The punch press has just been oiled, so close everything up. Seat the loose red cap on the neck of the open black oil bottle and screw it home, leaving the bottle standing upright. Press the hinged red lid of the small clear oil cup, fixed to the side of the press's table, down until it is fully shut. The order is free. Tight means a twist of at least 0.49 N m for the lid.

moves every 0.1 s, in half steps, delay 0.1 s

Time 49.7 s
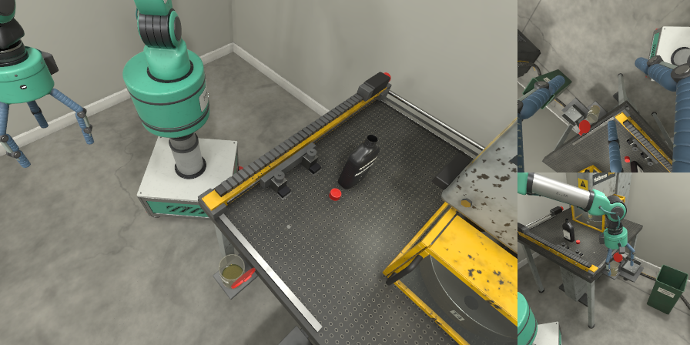C554 R391624355492599488436504576128e408517487

hold
R517506492
R545514478500498498482
R577526459499494494500
R598534448497492492467
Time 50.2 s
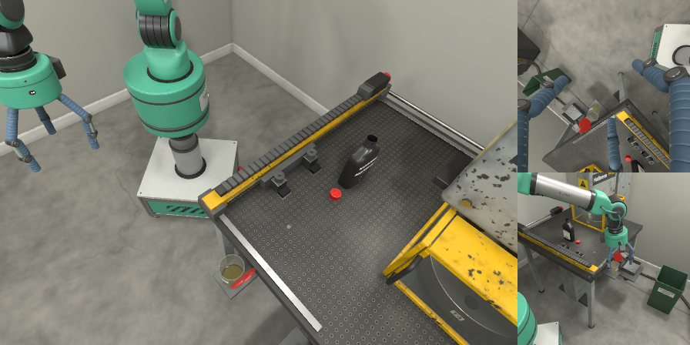C554 R400627351494599488434505575110e409519483

R611540443497492490500
R617542440496492488463
R617544440494492489500
R617548440494492487463
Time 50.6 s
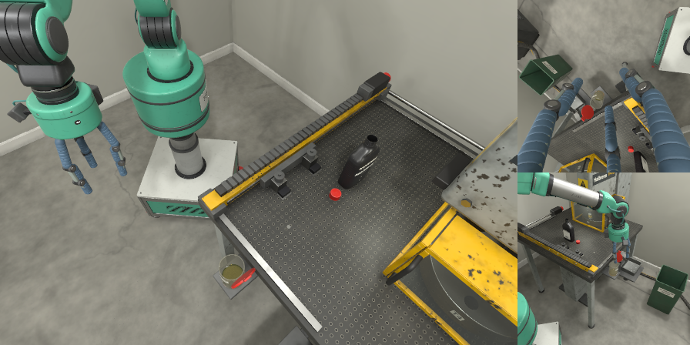C554 R422635339501599486431511571061e414523471

R617548442494492487500
R615552438494492485464
R613554442494492485500
R611556443492492485474
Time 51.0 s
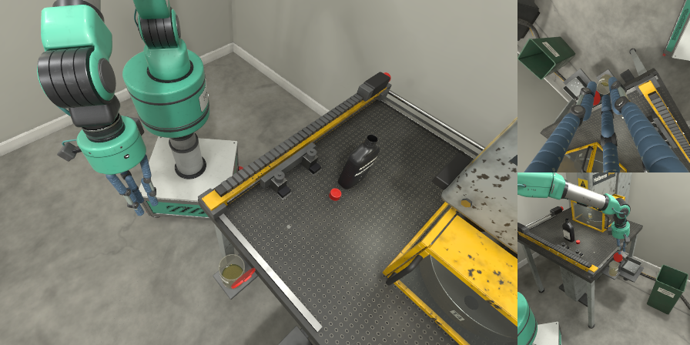C554 R443644328509598483429518568015e419528461

R609562443492492485500
R608566445492492485500
R606568445492494485500
R606570445492494485500
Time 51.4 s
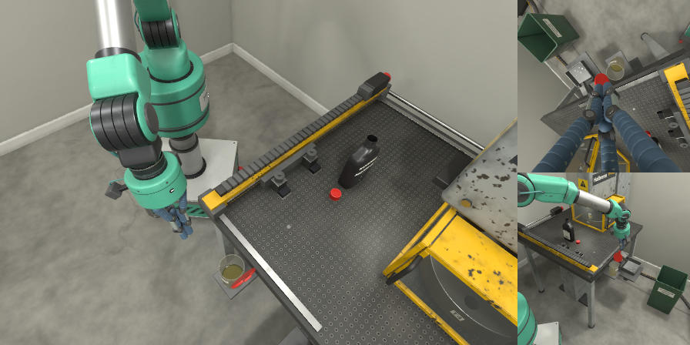C554 R465657317518596480427527563002e426536449

R602576448492492485500
R596584449492492485500
R590590451492492487500
R587596454492494489500
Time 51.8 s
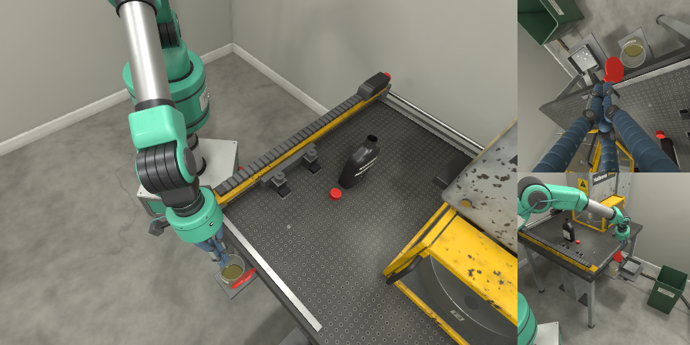C554 R488676305528593478426536557002e436551433

R581600459492494489500
R574604462491494491500
R560590468493494493500
R547572475
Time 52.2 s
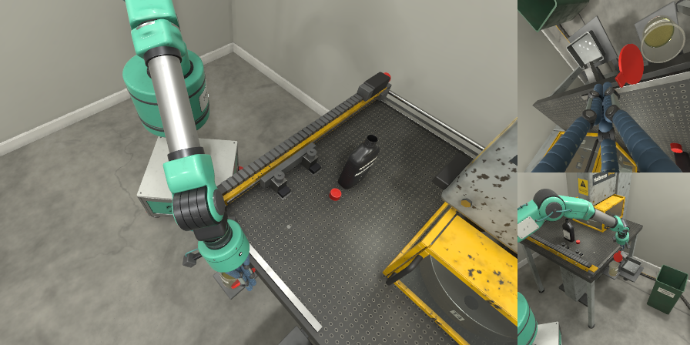C554 R501694298534591476426542553002e441562424

R526542484496498497500
R509518495
hold
hold
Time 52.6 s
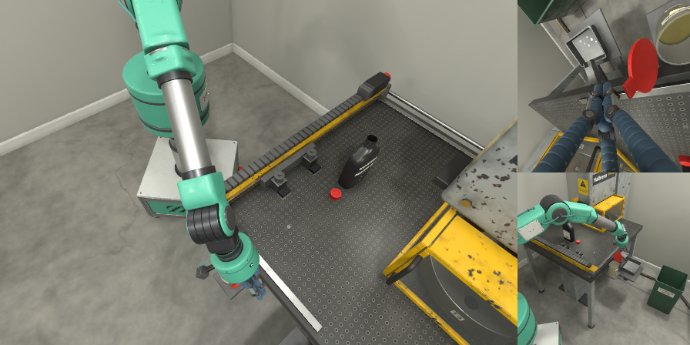C554 R507701296536590474426544551002e445570419

R496500503
R483498521
R465498539
R451500555
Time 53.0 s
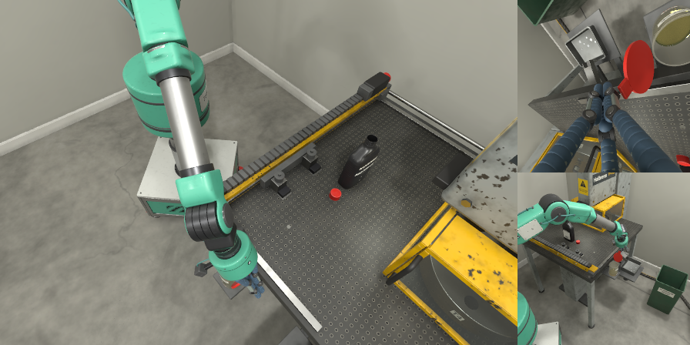C554 R503701299536589473426545551002e443567422

R446506562502500502500
R444518564
R446526562
R451522555
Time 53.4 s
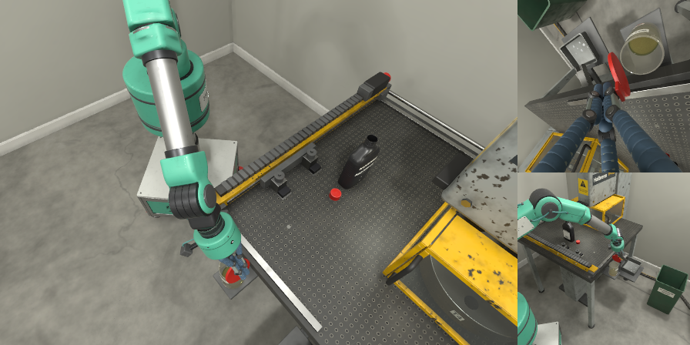C554 R493703311536590474426544551002e438560429

R454524551
R465542539
R476550530
R486550518
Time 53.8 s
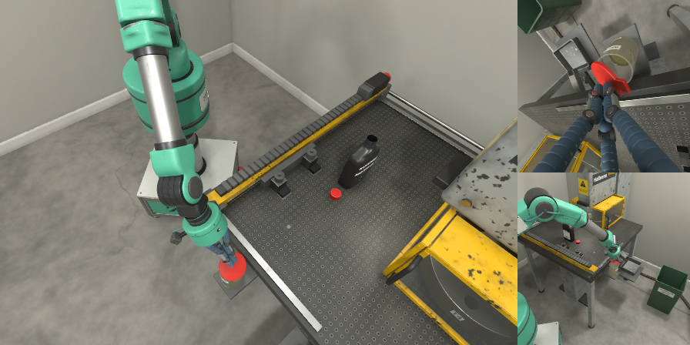C554 R485710320536590474426544551002e434559432

R493544509
R497530504
R498520502
R498512500
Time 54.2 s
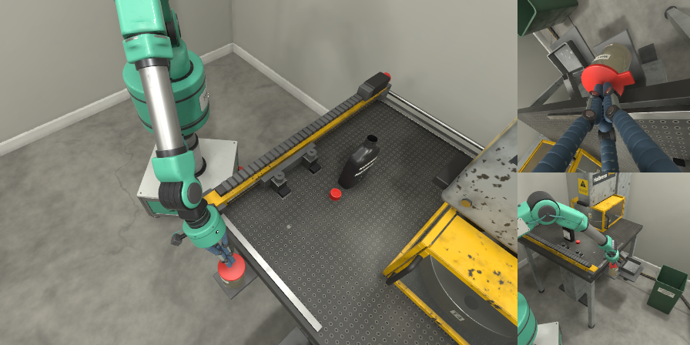C554 R484716321536590474426544551002e435562430

hold
hold
R502482502498494502500
R509450507495488505510
R531416518491482507507
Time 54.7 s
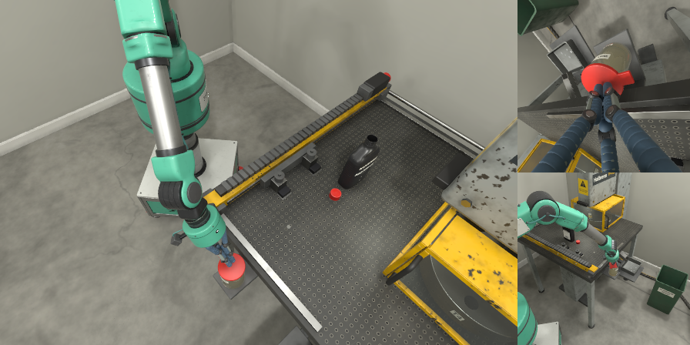C554 R485712321536590474424544548002e434560432

R551404535489478512521
R575414546490474513500
R586426557490472515525
R593438560492472515500
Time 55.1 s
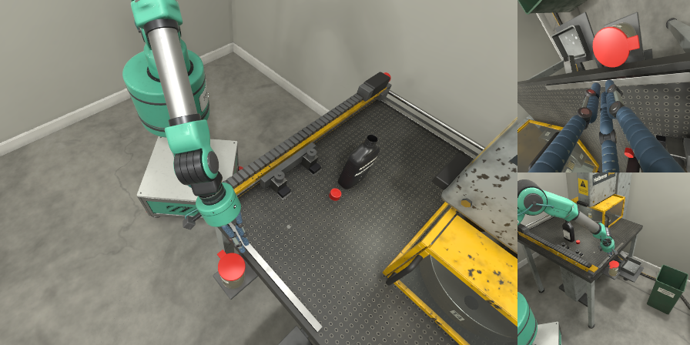C554 R498695330532591473413540530012e439549445

R597446564494472515540
R597452564496472517500
R600462565498472518531
R602474569503472520500
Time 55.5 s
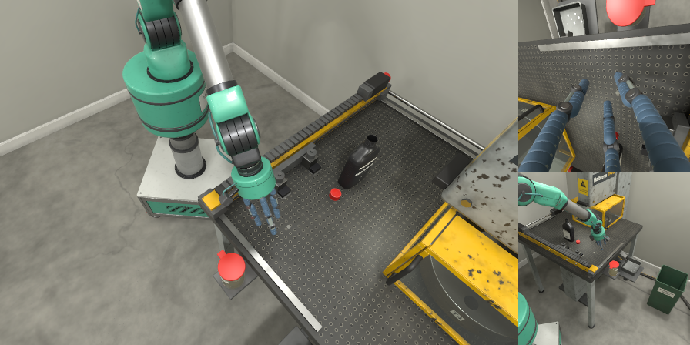C554 R516686342527593474406531513055e446544452

R602482569505472520500
R604494569507472519500
R604504569511470521500
R602514571513470520500
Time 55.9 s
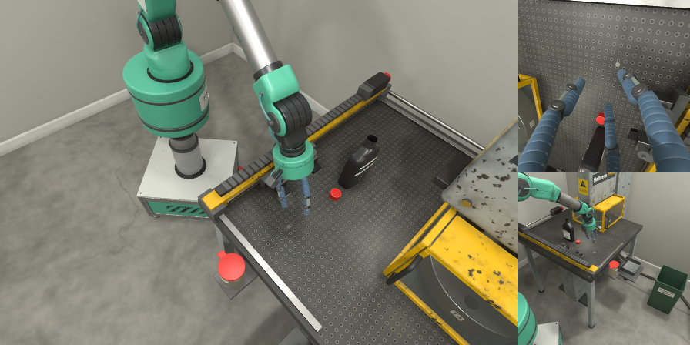C554 R539683358516597483401514492066e461545456

R602524569513470518500
R598532570514470516500
R598542566514470516500
R589558559514470514500
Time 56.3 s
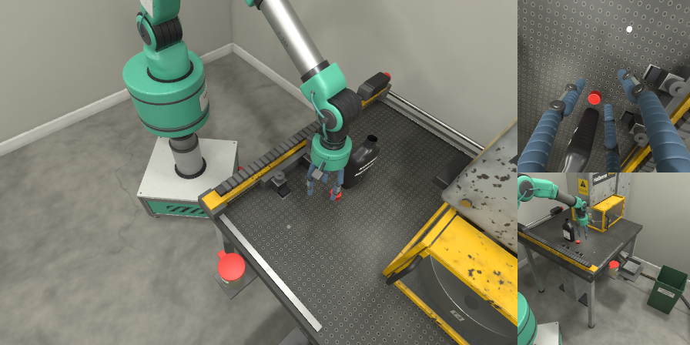C554 R560689372504600494404503472066e477554455

R576566552512472511500
R547564534507478505500
R520556515502484500500
R504532503
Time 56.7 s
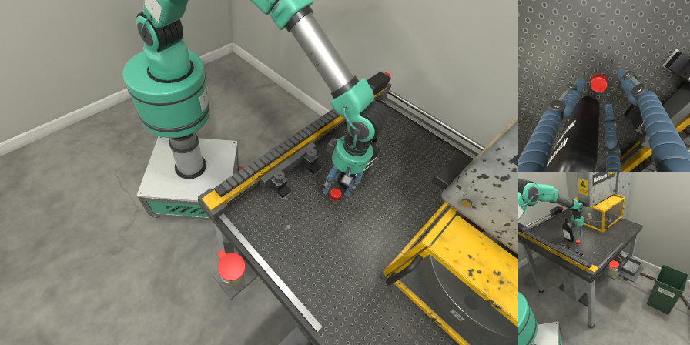C554 R571702379499600500410499457066e488564453

hold
hold
hold
hold
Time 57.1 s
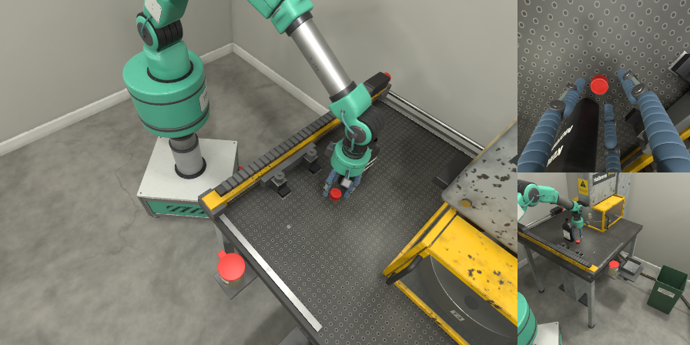C554 R571704379500600500410500456066e488565452

R502522500500500500496
R502544500500500500492
R502558502
R502548502
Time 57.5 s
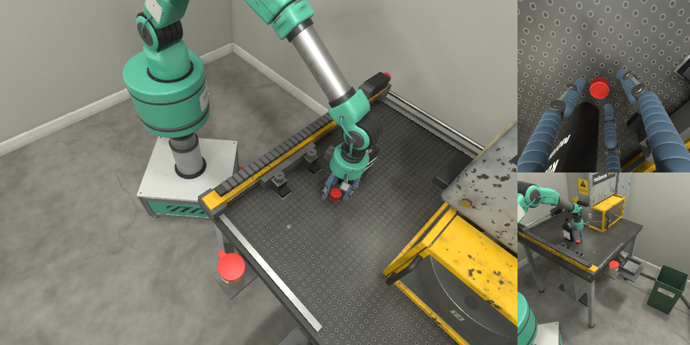C554 R571711379500600500410500456065e490568451

R502528502
hold
hold
R498498500500500500460
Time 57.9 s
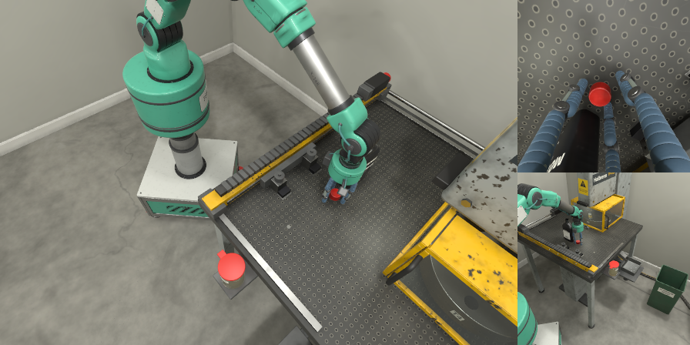C554 R571715379500600500410500456058e491570450

R500500500500500500460
R500500500500500500460
R500500500500500500460
R500500500500500500460
R498500500500500500460
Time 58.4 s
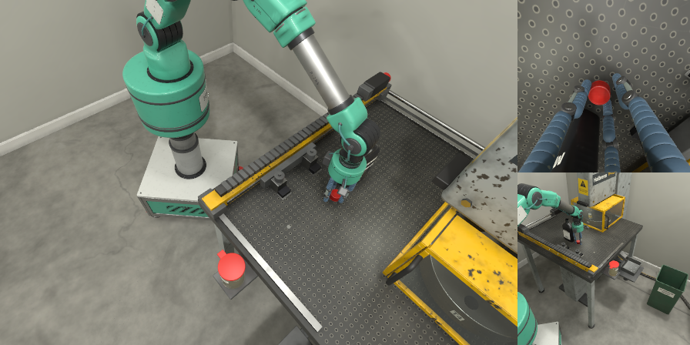C554 R571715379500600500410500456044e491570450

hold
hold
hold
hold
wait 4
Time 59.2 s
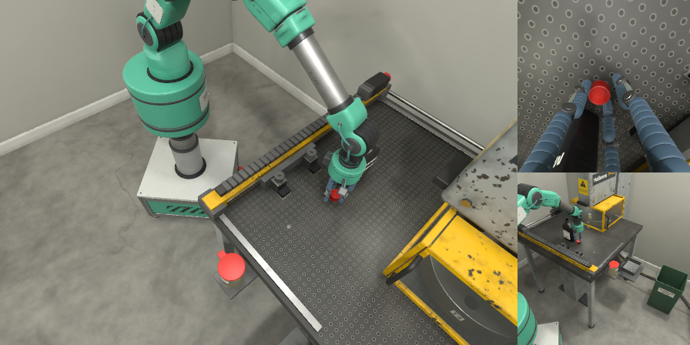C554 R571715379500600500410500456044e491570450

hold
hold
hold
hold
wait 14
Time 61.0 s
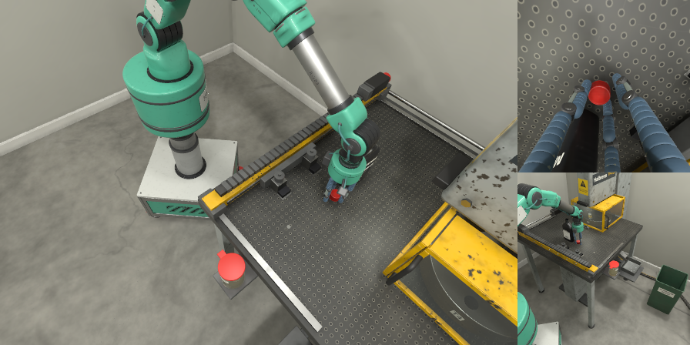C554 R571715379500600500410500456044e491570450

hold
hold
hold
hold
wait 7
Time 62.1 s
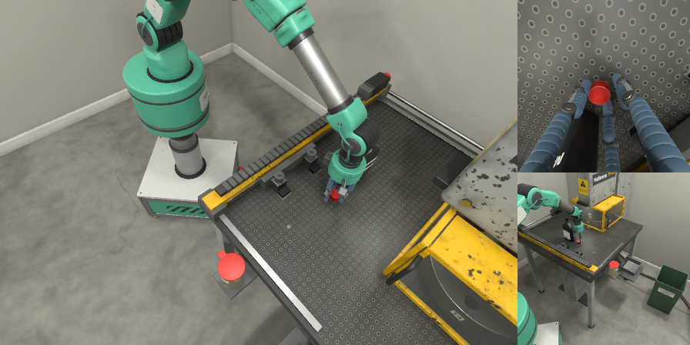C554 R571715379500600500410500456044e491570450

hold
hold
hold
hold
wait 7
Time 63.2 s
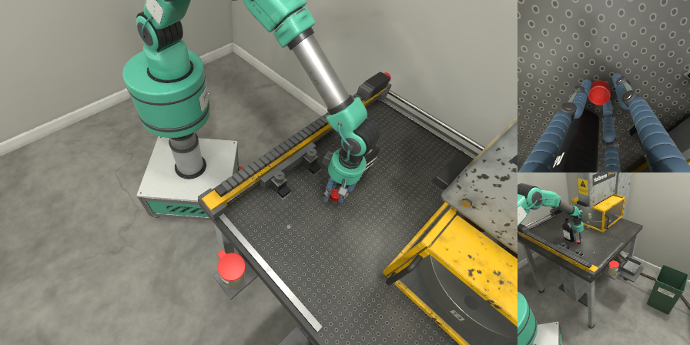C554 R571715379500600500410500456044e491570450

R500466500500500498500
R502430500497500494500
R502388498495500491500
R500374500493500491500
R502364498492500489500
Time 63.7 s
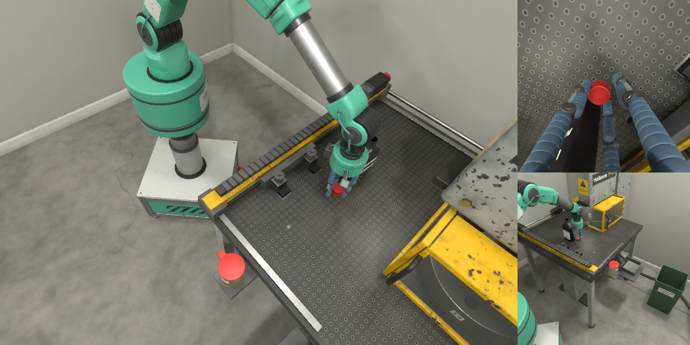C554 R572700379505600497410503456044e484559456

R502362500492500487500
R504364501492500487500
R507368507492500489500
R524378529492500489500
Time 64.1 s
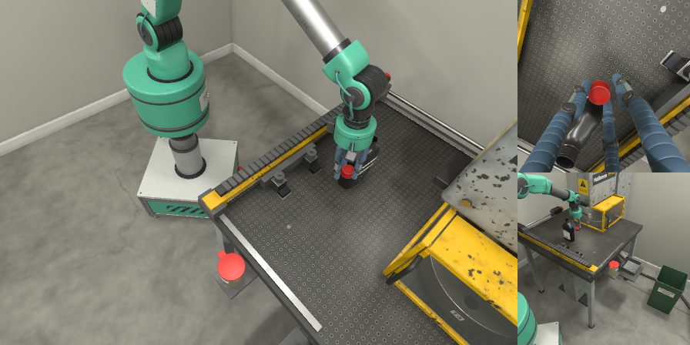C554 R572675379513599492411508456044e476548463

R543398553493500491500
R563434578495500493500
R571468591
R561498581
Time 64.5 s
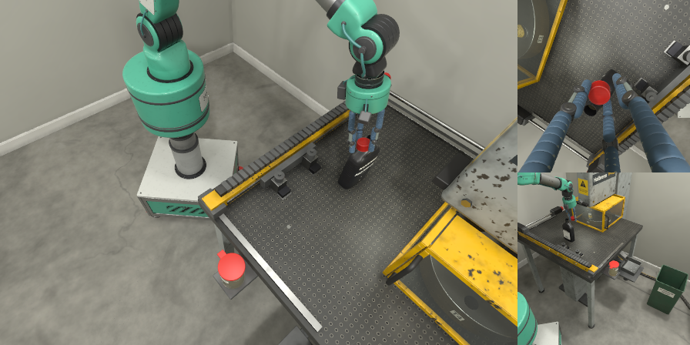C554 R580654389519597486411511455044e471539473

R546502558
R522502531
hold
hold
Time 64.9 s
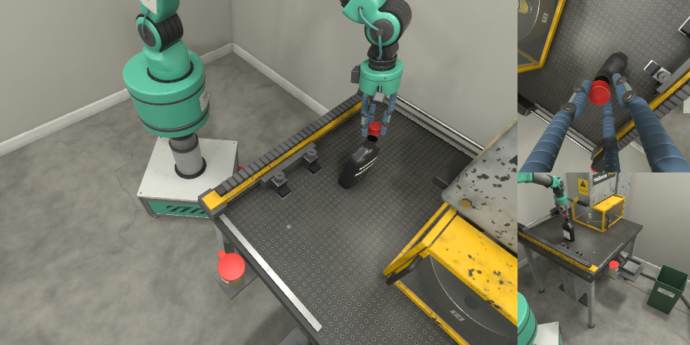C554 R590654402520597486411512455044e475539478

hold
hold
hold
hold
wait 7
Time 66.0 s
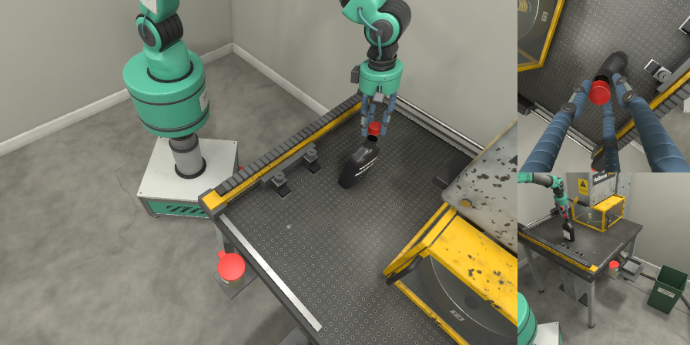C554 R589654401520597487411512455044e475539478

hold
hold
hold
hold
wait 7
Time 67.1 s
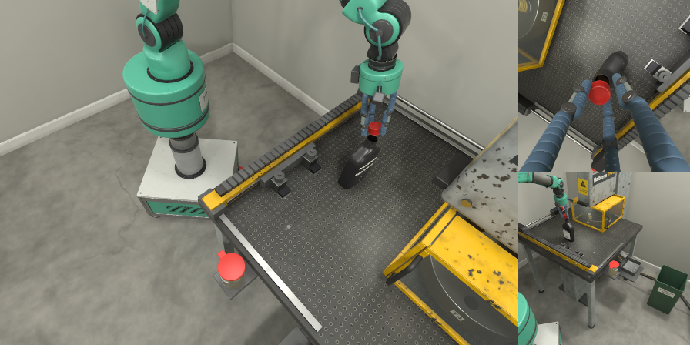C554 R589654401520597487411512455044e475539478

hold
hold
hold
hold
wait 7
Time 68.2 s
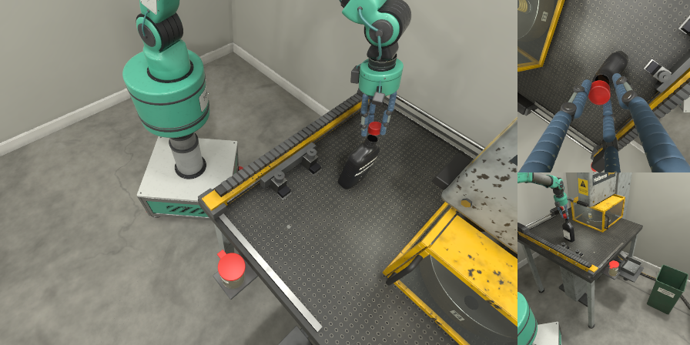C554 R589654401520597487411512455044e475539478

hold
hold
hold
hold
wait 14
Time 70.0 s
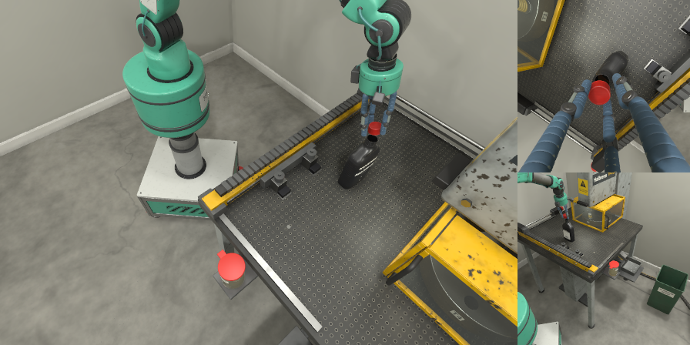C554 R589654401520597487411512455044e475539478

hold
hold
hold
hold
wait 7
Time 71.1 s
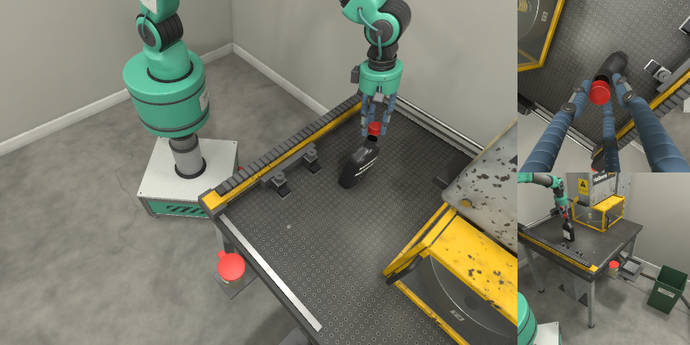C554 R589654401520597487411512455044e475539478

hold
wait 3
R494508497
R487518494
R489524493
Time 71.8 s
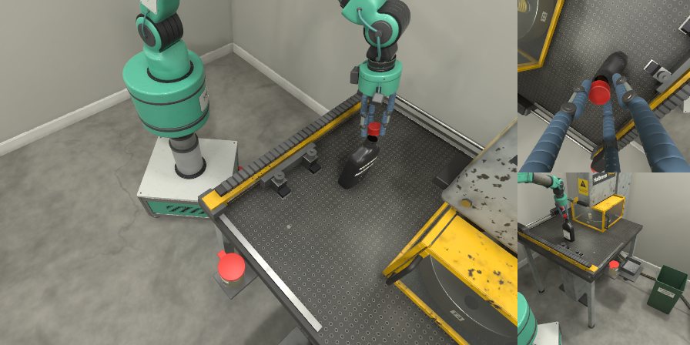C554 R588656401520597487411512455044e474539478

R495520495
R502514498
R502508498
R506502497
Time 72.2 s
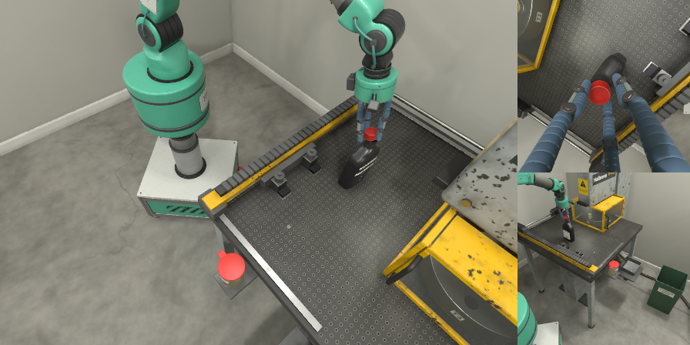C554 R588659400520597487411512455044e475540477

R507500495
R509500493
R509500495
R506500497505500505500
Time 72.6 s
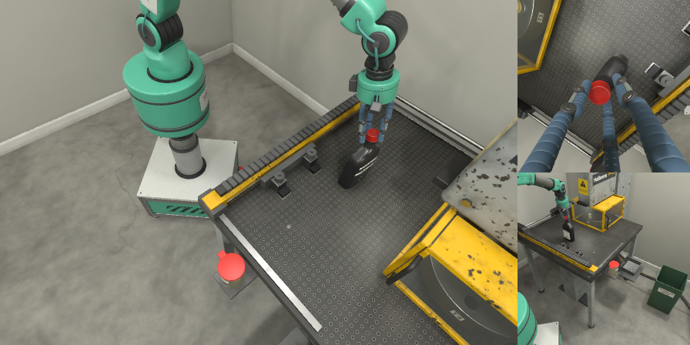C554 R590659399520597487411512455044e477541476

R504502497510500513500
R504504497513500520500
R504508497515500524500
R504508499513500520500
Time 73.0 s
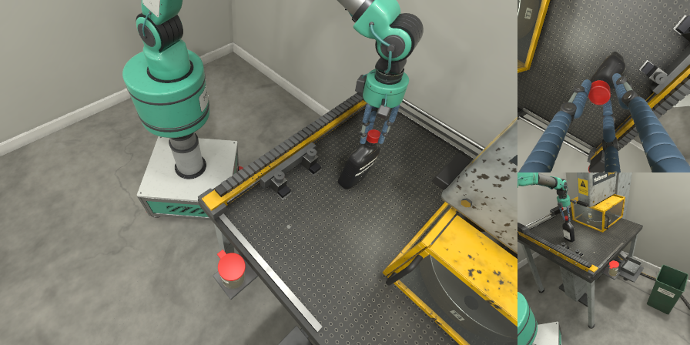C554 R590660399510599493411506456044e481544473

R500512500510500517500
R498512502507500509500
R500512500
R498508500
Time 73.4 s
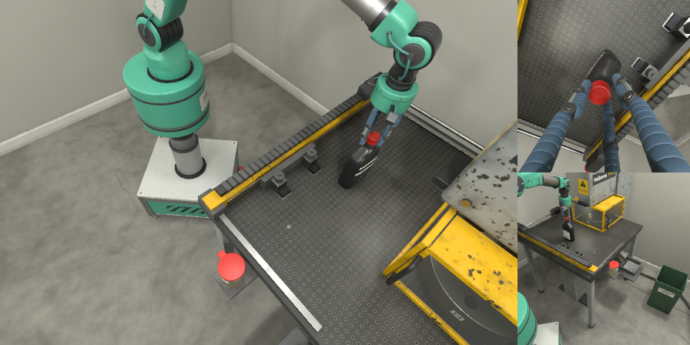C554 R590662399500600500410500456044e489551468

hold
hold
hold
hold
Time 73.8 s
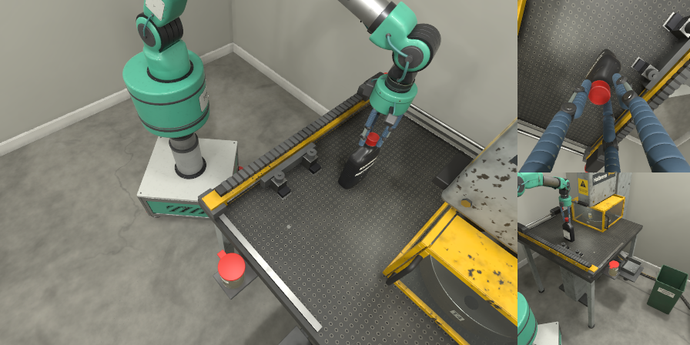C554 R590663399500600500410500456044e489552468

hold
hold
hold
hold
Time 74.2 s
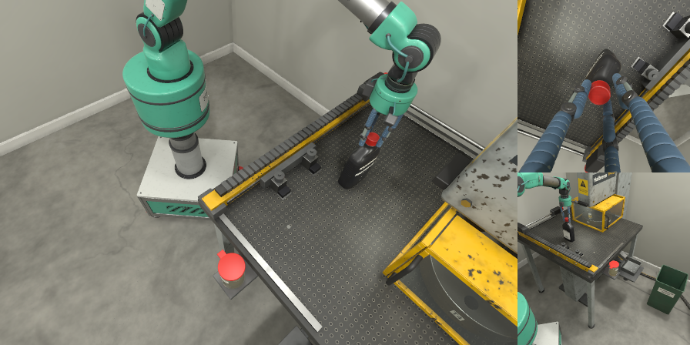C554 R590663399500600500410500456044e489552468

hold
hold
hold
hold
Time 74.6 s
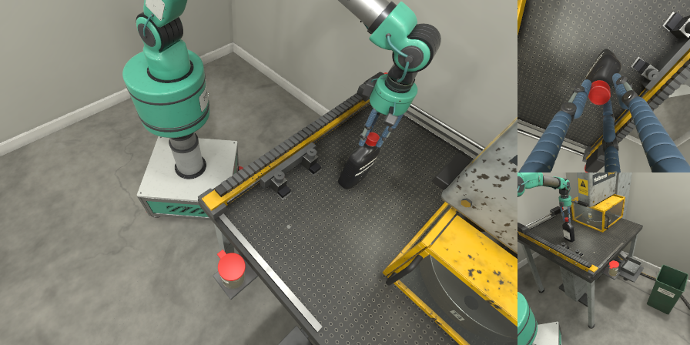C554 R590663399500600500410500456044e489552468

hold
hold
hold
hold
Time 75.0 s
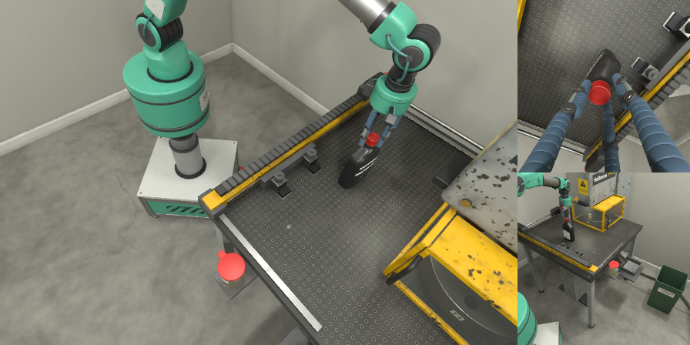C554 R590663399500600500410500456044e489552468

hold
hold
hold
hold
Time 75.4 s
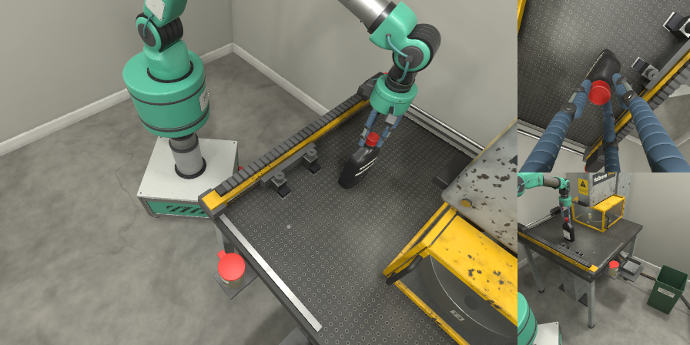C554 R590663399500600500410500456044e489552468

R500498500500500500510
hold
hold
hold
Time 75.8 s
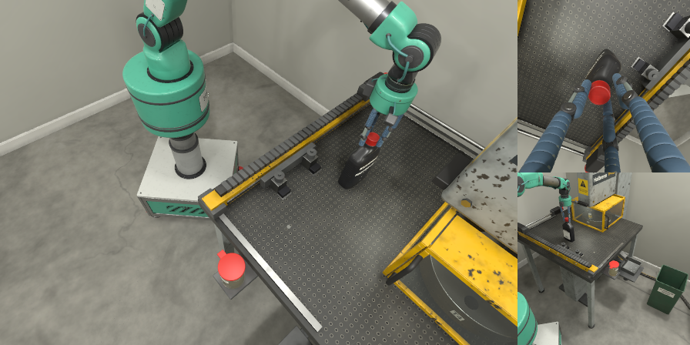C554 R590663399500600500410500456054e489552468

hold
hold
R504500501
R513502506
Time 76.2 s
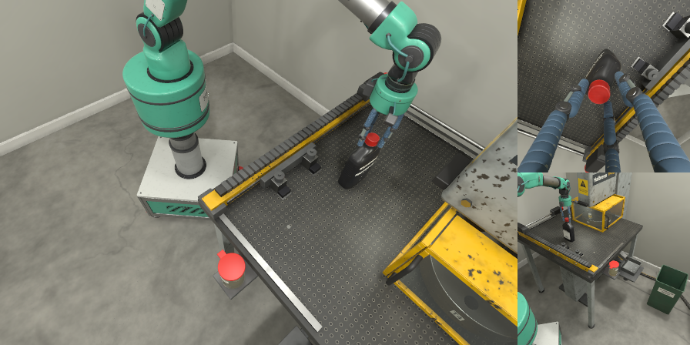C554 R590663399500600500410500456054e489552468

R515502506500500500460
R509502505500500500460
R502498500500500500460
hold
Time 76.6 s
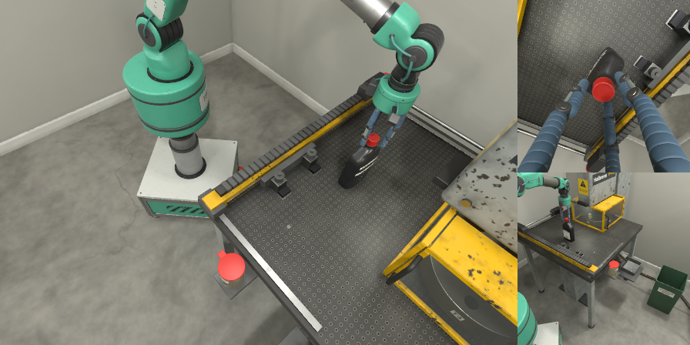C554 R592663400500600500410500456052e491553468

R500500500500500500460
R500500500500500500461
hold
hold
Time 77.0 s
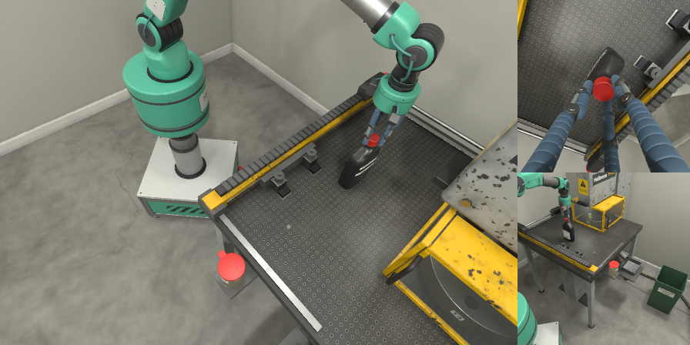C554 R593663400500600500410500456038e491553468

hold
hold
R500504500500506500500
R500510500500520500500
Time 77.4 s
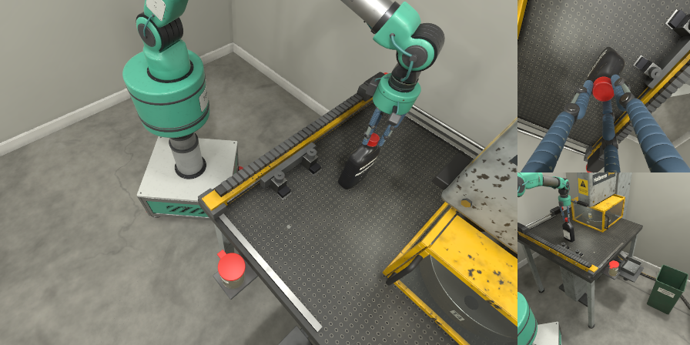C554 R593663400500600500410500456038e491553468

R500516500500536500500
R498522500500548500500
R498528500500560500500
R498532500500568500500
